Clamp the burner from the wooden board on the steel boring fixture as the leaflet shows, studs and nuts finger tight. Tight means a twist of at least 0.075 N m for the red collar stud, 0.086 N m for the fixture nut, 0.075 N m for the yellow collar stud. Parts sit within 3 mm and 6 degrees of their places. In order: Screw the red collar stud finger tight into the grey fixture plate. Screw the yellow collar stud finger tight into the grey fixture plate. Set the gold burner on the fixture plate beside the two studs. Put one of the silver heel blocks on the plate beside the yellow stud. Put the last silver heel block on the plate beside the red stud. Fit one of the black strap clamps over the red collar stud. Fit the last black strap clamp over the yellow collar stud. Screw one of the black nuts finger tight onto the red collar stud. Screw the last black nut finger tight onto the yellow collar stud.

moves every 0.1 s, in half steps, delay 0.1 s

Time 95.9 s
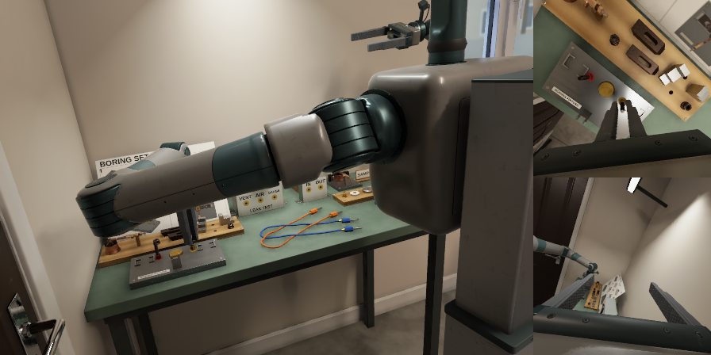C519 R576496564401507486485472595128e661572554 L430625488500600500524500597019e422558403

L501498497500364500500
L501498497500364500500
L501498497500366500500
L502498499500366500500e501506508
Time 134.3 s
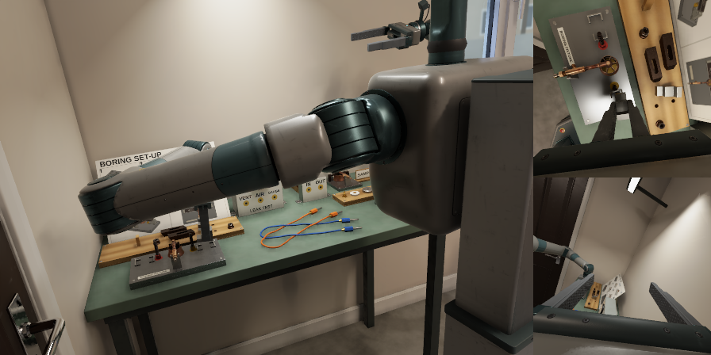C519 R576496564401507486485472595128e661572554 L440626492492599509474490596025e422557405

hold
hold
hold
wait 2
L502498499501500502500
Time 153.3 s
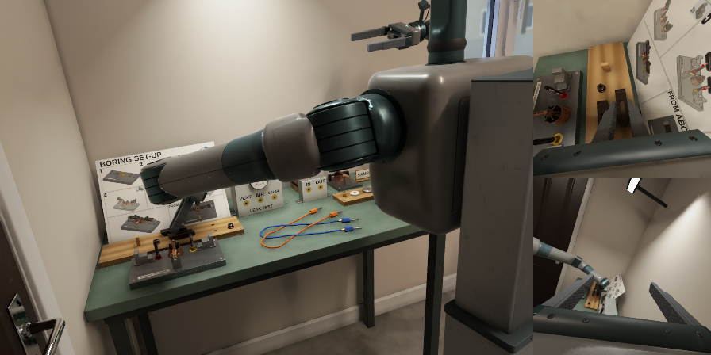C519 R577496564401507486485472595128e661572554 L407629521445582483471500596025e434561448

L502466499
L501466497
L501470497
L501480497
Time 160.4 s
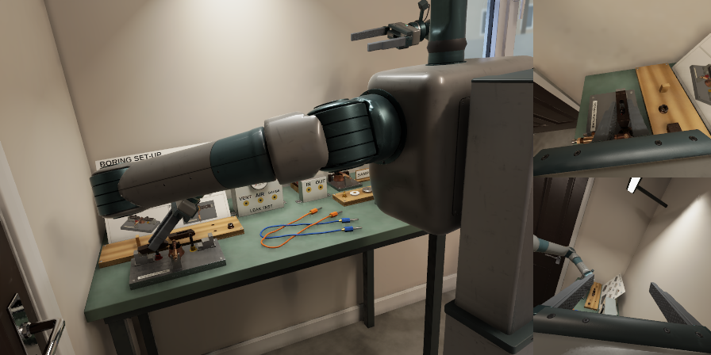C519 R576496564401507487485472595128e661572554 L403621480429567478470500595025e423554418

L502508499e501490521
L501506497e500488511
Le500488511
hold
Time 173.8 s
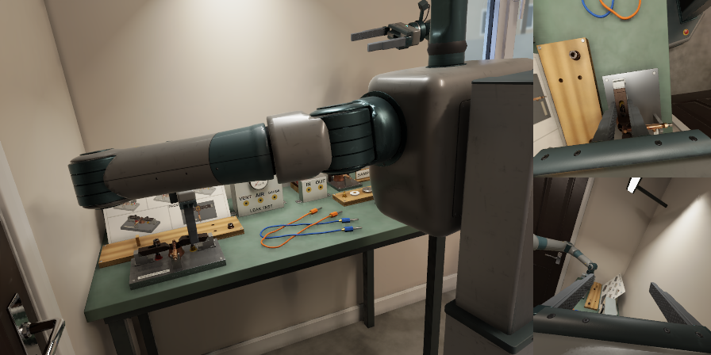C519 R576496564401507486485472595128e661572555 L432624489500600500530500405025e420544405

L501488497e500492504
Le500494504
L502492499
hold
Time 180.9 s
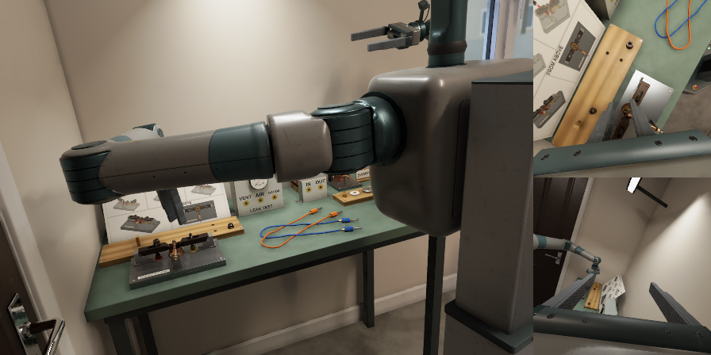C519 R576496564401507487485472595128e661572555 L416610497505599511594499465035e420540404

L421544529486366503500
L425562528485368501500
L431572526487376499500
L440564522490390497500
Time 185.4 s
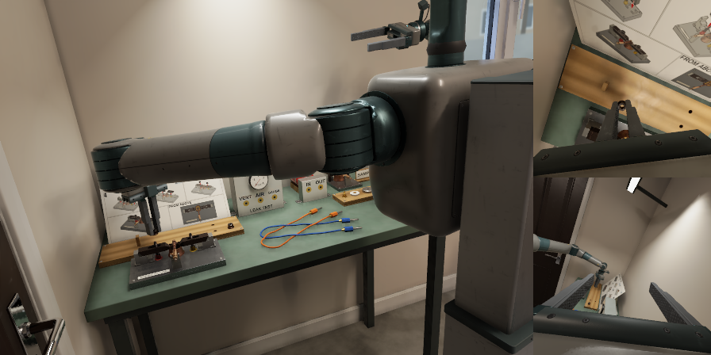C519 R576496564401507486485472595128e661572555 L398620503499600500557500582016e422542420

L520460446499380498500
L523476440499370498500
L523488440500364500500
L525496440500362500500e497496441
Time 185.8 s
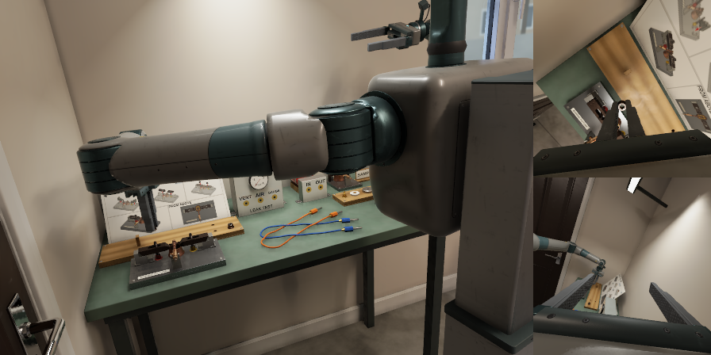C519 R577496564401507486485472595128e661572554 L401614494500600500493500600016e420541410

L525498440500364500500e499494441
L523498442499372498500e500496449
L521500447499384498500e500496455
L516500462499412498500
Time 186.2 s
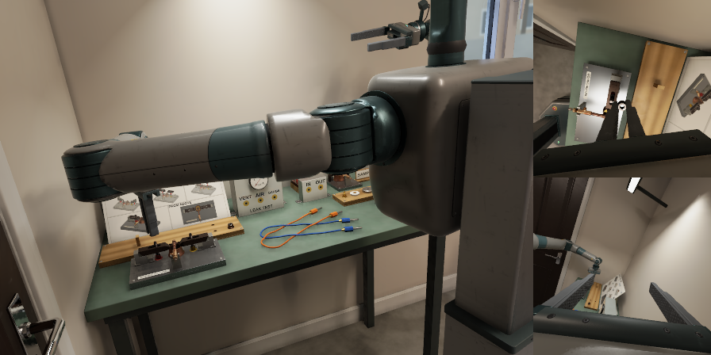C519 R576496564401507486485472595128e661572554 L404614485500600500426500567016e420540400

L510500475500444500500
L507498489500472500500
hold
L503498497
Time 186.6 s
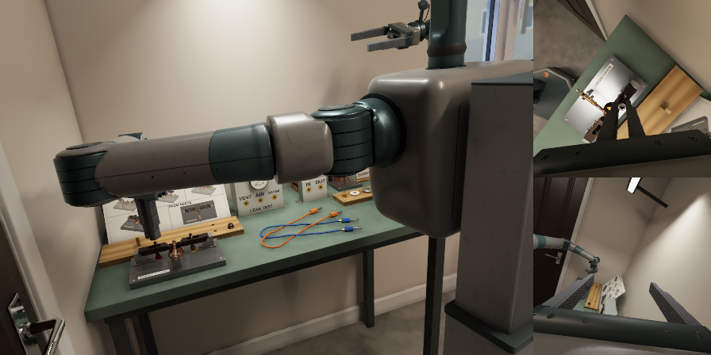C519 R576496564401507486485472595128e661572555 L406615481500600500408500539016e420539397

hold
hold
L501504497500480500500
L501512497500462500500
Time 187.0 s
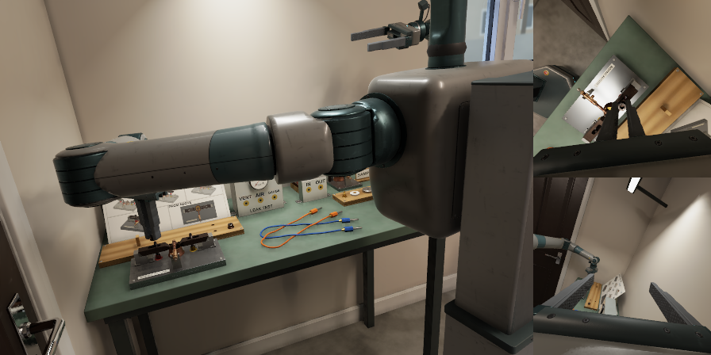C519 R576496564401507486485472595128e661572555 L406615481500600500407500537016e420539397

L501518497500462500500
L502518499
L502514499
L502508499
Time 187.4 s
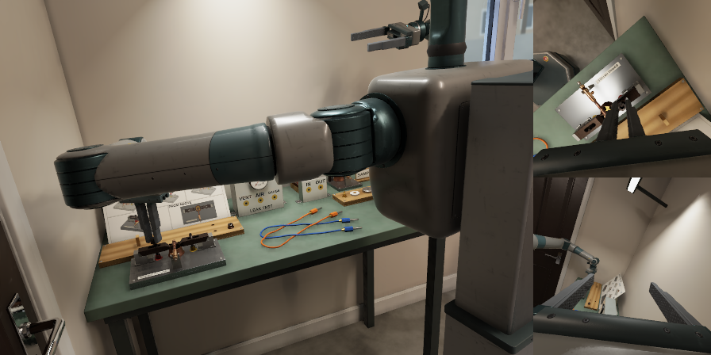C519 R576496564401507486485472595128e661572555 L406618481500600500402500521016e420541397

L501504497
hold
hold
L501502497500546500500
L501502497500592500500
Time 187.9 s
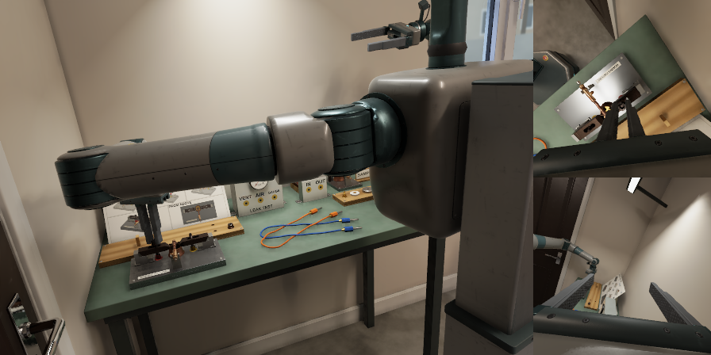C519 R577496564401507487485472595128e661572555 L406618481500600500402500522016e420541397

L501502497500630500500
L501502497500642500500
L501502497500644500500e499498509
L502502499500644500500
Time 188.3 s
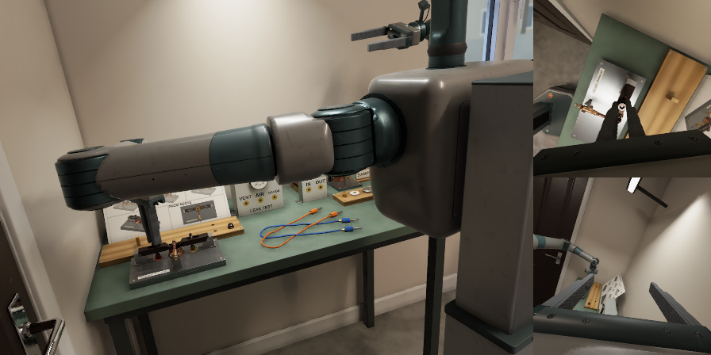C519 R577496564401507486485472595128e661572555 L406618481500600500439500579016e420541397

L502502499500644500500
L502502499500646500500
L502502499500646500500
L501502497500646500500e500496504
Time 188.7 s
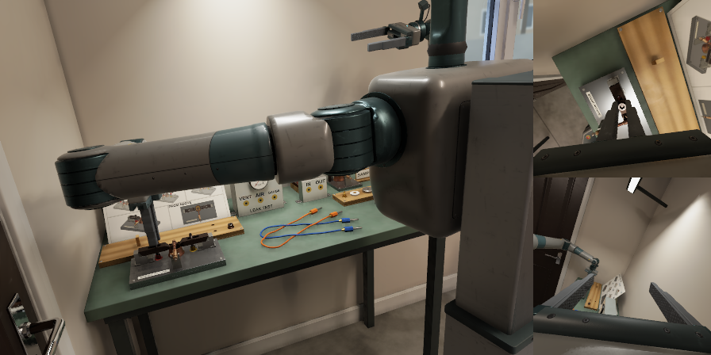C519 R577496564401507486485472595128e661572555 L406618481500600500526500596016e420541397

L501502497500646500500
L501502497500646500500
L501502497500646500500
L503502497500646500500
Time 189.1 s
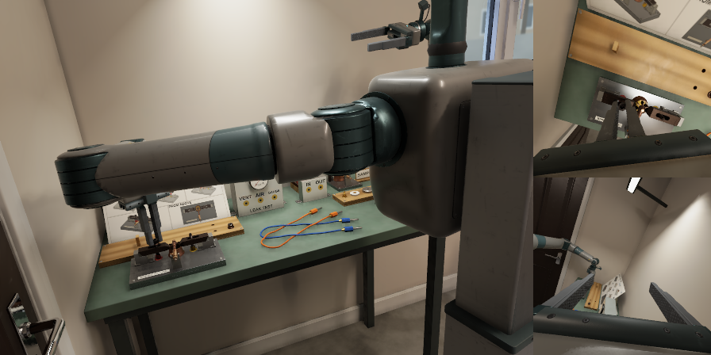C519 R577496564401507486485472595128e661572555 L406618481500600500584500555016e420541397

L503502497500646500500
L503502497500646500500e500496504
L503502497500646500500
L501502497500646500500
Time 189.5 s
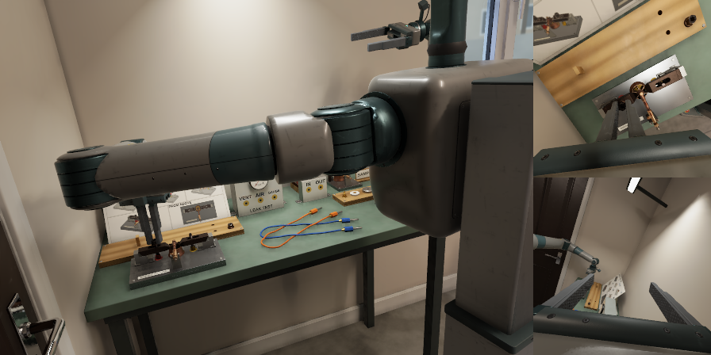C519 R576496564401507486485472595128e661572555 L406618481500600500597500475016e420540397

L501502497500646500500
L501502497500644500500
L501502497500644500500
L501502497500646500500e500496504
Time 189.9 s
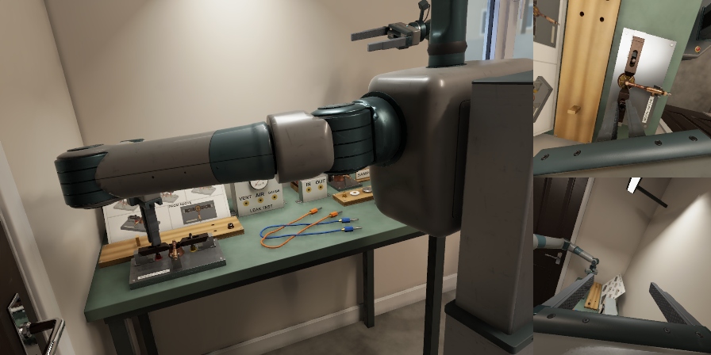C519 R577496564401507486485472595128e661572555 L406619481500600500547500412016e420541397

L500502496500646500500
L500502496500646500500
L500502496500646500500
L501502497500646500500
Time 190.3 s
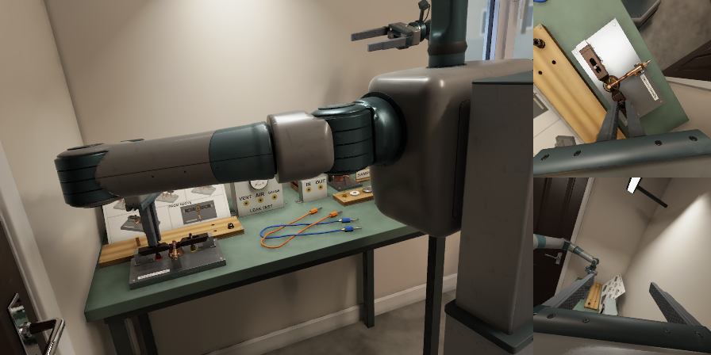C519 R577496564401507486485472595128e661572555 L406619481500600500467500406016e420540397

L501502497500646500500
L501502497500638500500
L501502497500600500500
Le500496504
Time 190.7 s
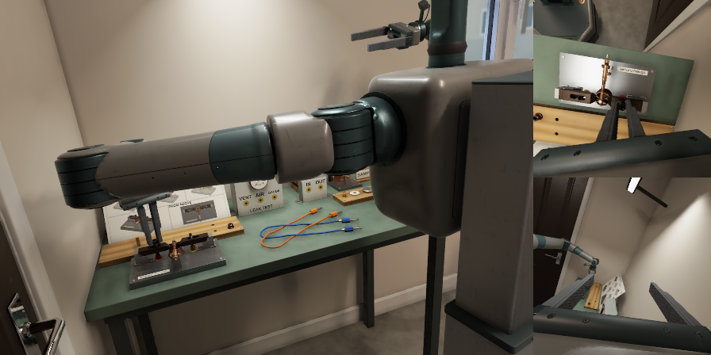C519 R577496564401507486485472595128e661572555 L406619481500600500409500458016e420541397

hold
hold
L501500497500502500500
hold
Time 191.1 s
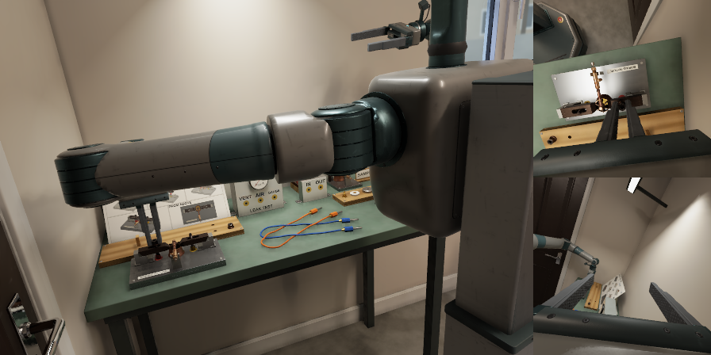C519 R577496564401507486485472595128e661572555 L406619481500600500404500472016e420540397

L501502497500500500510
hold
L501500497
hold
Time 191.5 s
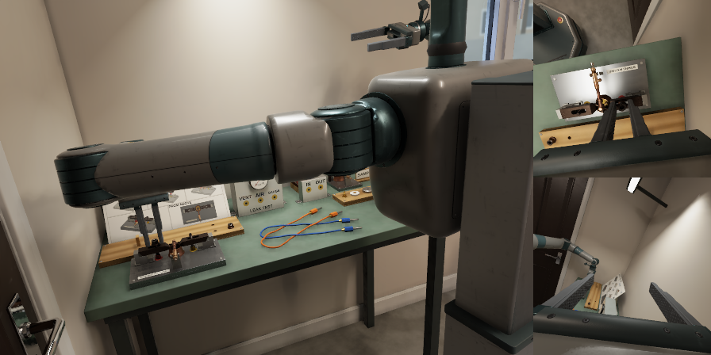C519 R576496564401507486485472595128e661572555 L406619480500600500404500472026e420540397

L502496499500476500500
L502496499500434500500
L502496499500394500500
L502498499500370500500
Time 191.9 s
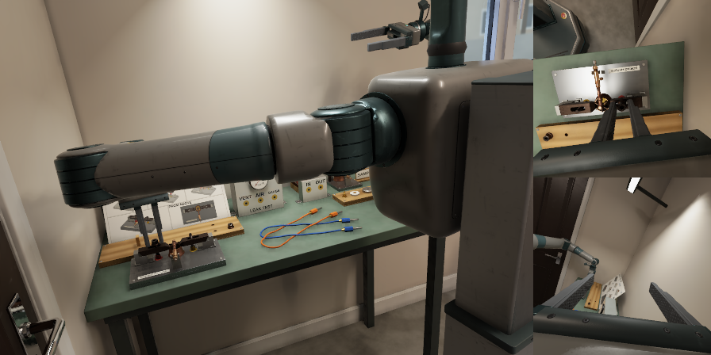C519 R576496564401507486485472595128e661572555 L406619480500600500411500454026e420540397

L502496499500362500500
L501498497500360500500e500498504
L501498497500360500500
L501498497500360500500
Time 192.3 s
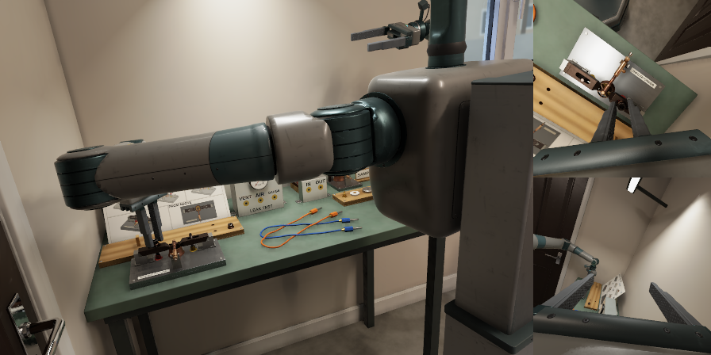C519 R576496564401507486485472595128e661572555 L406619480500600500470500405026e420540397

L502496499500360500500
L502496499500360500500
L502498499500360500500e500496504
L502498499500360500500
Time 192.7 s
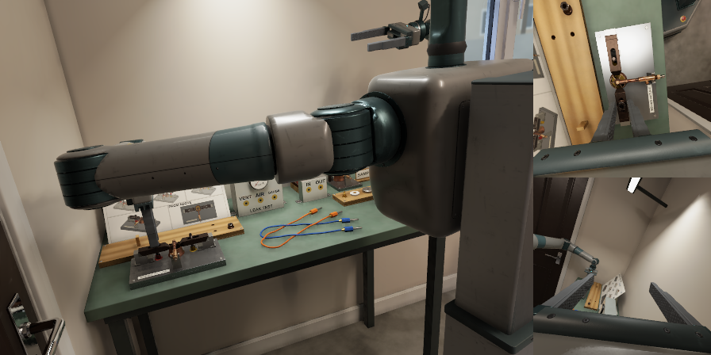C519 R576496564401507486485472595128e661572555 L406619480500600500548500412026e420541397

L502496499500360500500
L502496499500360500500
L502496499500360500500
L502498499500360500500
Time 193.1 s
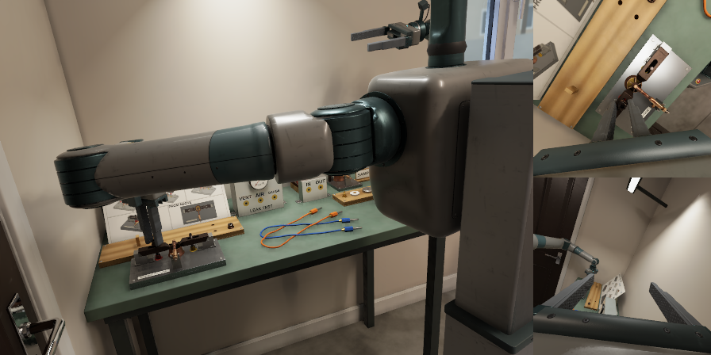C519 R576496564401507486485472595128e661572555 L406619480500600500599500484026e420541397

L503498497500360500500
L503498497500360500500e500498504
L502496499500360500500
L502496499500360500500
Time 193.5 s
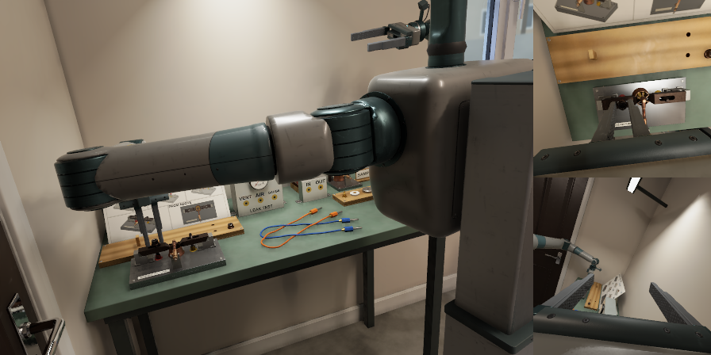C519 R576496564401507486485472595128e661572555 L406619480500600500586500552026e420541397

L502498499500360500500
L501498497500360500500
L502496499500360500500e500498504
L501496497500360500500
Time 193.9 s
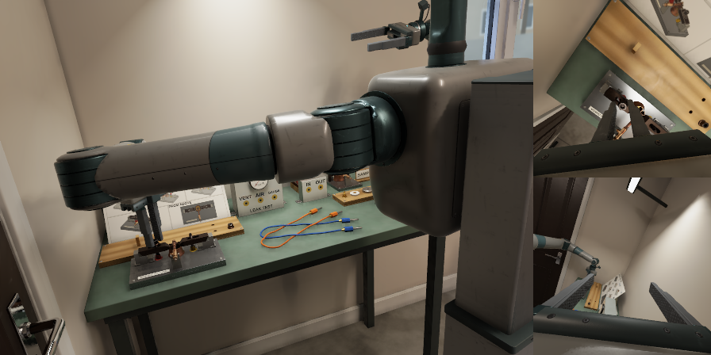C519 R576496564401507486485472595128e661572555 L406619480500600500522500597026e420541396

L502496499498360501500
L502496499498360501500
L502498499500384500500
L502498499500428500500
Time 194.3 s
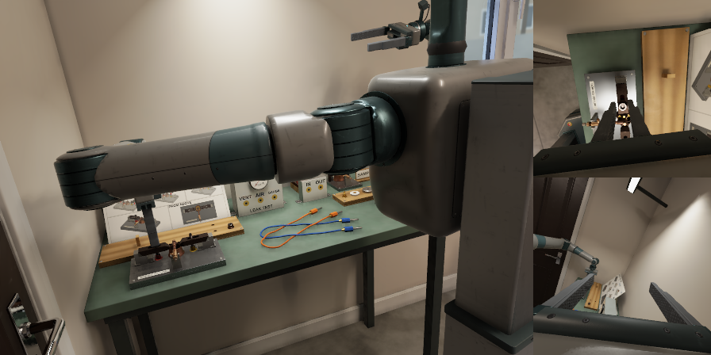C519 R576496564401507486485472595128e661572555 L406618480500600500445500584026e420541397

L501498497500468500500
hold
L501498497500498500473
L502498499
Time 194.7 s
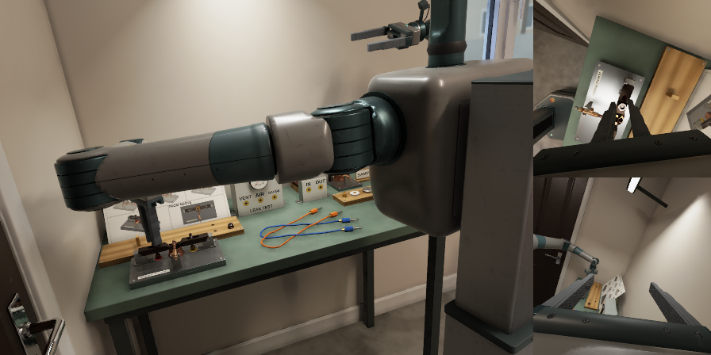C519 R576496564401507486485472595128e661572555 L406618480500600500428500570026e420541397

hold
hold
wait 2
L502498499500544500500
L502498499500590500500e500494504
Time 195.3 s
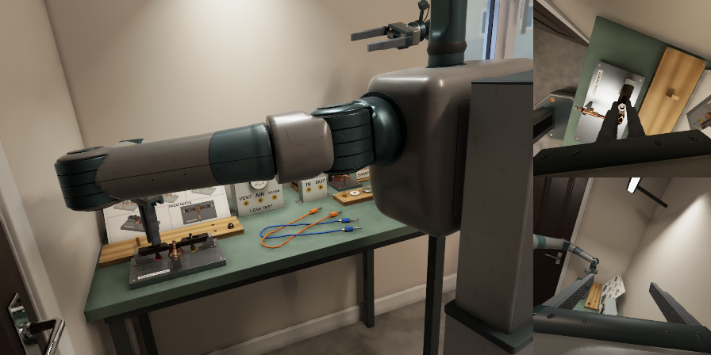C519 R576496564401507486485472595128e661572555 L406618480500600500431500573016e420541397

L502498499500626500500
L504498499500636500500
L503498497500638500500
L503498497500640500500
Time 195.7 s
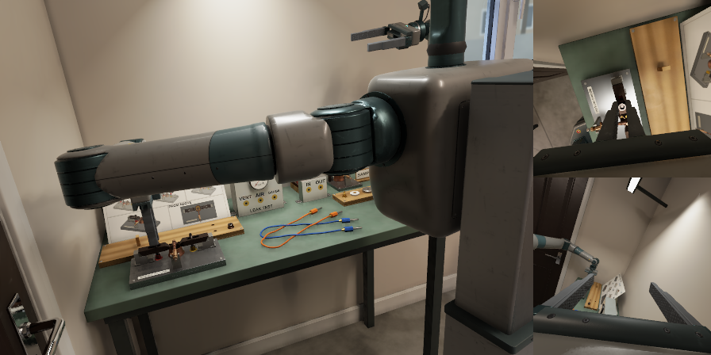C519 R576496564401507486485472595128e661572555 L406618481500600500498500600016e420541397

L503498497500640500500
L503498497500640500500e500498504
L503498497500640500500
L502498495500640500500
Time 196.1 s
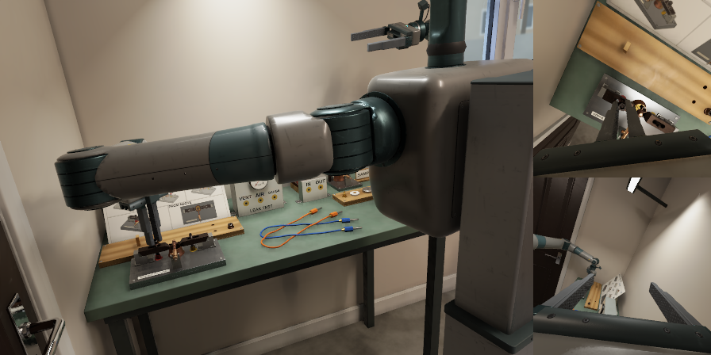C519 R576496564401507487485472595128e661572555 L406618481500600500571500570016e420541397

L502498495500640500500
L502498495500640500500
L502498495500640500500e500496504
L502498495500640500500
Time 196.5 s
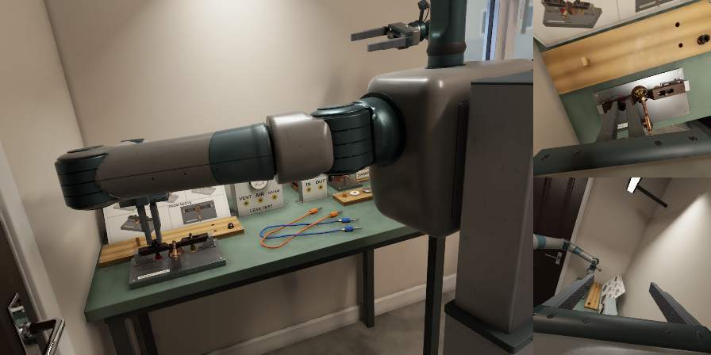C519 R576496564401507487485472595128e661572555 L406618481500600500600500497016e420541397

L500498494500640500500
L500498494500640500500
L500498494500640500500
L500498494498638501500
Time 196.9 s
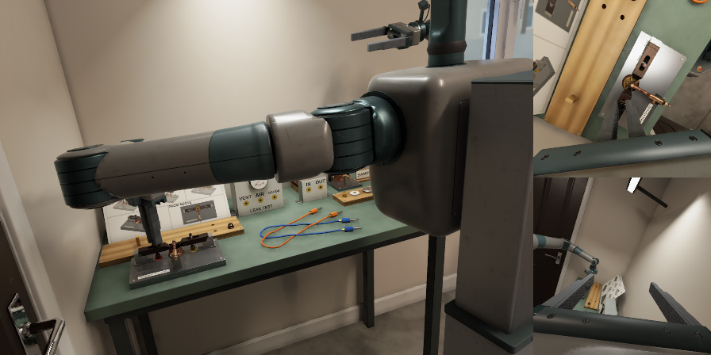C519 R577496564401507487485472595128e661572554 L406619481500600501567500426016e420541397

L498498494498638501500e499496509
L498498494498640501500
L499498496500640500500
L499498496501640502500
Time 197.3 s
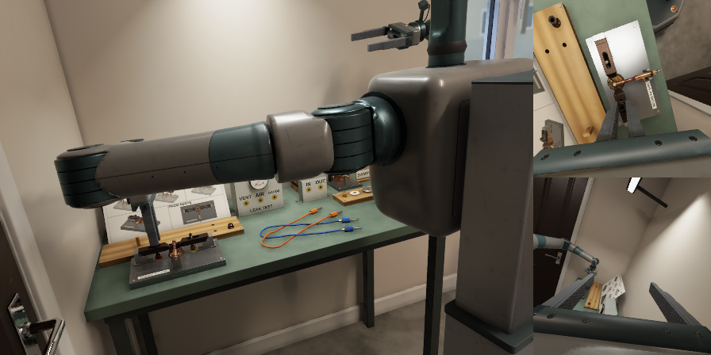C519 R577496564401507486485472595128e661572555 L406619481501600500493500400016e420540397

L499498496501640502500
L499498496501640502500
L499498496501640502500e498494507
L499498498501632502500
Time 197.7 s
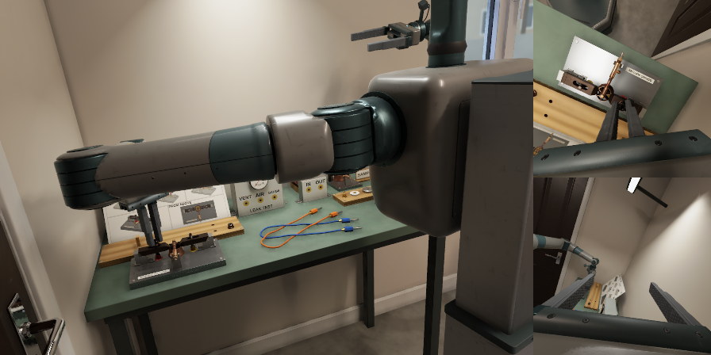C519 R576496564401507486485472595128e661572555 L406619480500600500423501436016e420541397

L499498498501594502500
L499498498500552500500
hold
hold
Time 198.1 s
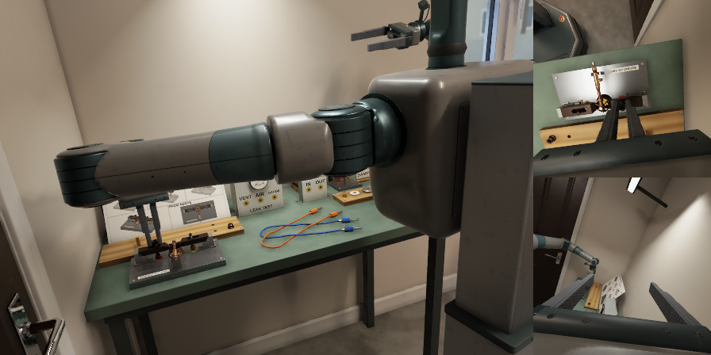C519 R576496564401507486485472595128e661572555 L406619480501600500404501473016e420540397

hold
hold
L499498498501500502510
hold
hold
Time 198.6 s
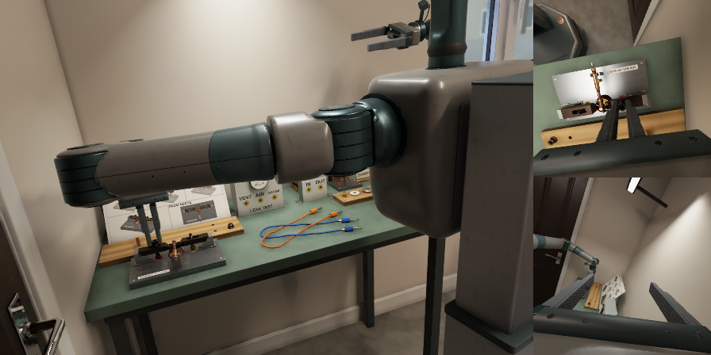C519 R577496564401507486485472595128e661572555 L406619480500600500404500473027e420540397

L502498499
L502498499500474500500
L502498499500432500500
L502498499500392500500
